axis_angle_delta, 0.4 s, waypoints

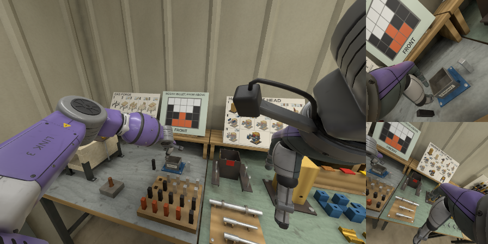R 409 -18 1103, 0 0 -100, 100 0 0, 96, tips 15 -12 123, 21 106 124, 4 106 125, -13 107 122. L 657 405 862, -3 27 -96, -96 -26 -4, 12, tips 15 -27 124, 15 -66 126, 7 -43 74, -10 -40 66. Base. Camera 188 45 1280, 82 46 -34, 49 -87 0

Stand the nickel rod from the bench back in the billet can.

right position: 0.0 0.0 0.0
left position: 4.3 -9.8 -0.5; rotation: -0.96 -0.26 0.13 11.9; gripper: 1.2; thumb: 0.0 0.0 0.0; index: 0.0 0.0 -0.1; middle: 0.0 0.0 0.0; ring: 0.0 0.0 0.0
